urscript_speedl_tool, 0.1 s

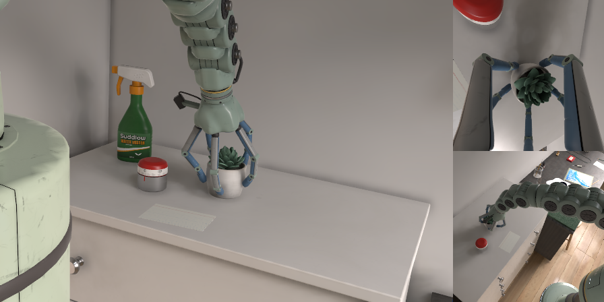R 27 389 1113, 14 92 37, 98 -19 8, 82, tips 0 -43 191, 45 -15 192, 30 41 192, -28 38 192, -43 -14 192. Camera 431, 2 29 96, 100 -8 0

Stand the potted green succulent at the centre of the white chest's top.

speedl(in_tool([0.004, -0.003, -0.012, 0.00, 0.00, 0.00]), a=5)
rq_move(138)
set_thumb([0.000, -0.010, 0.001])
set_index([0.017, -0.005, -0.002])
set_middle([0.012, 0.016, -0.002])
set_ring([0.000, 0.000, 0.000])
set_little([-0.024, -0.015, -0.004])
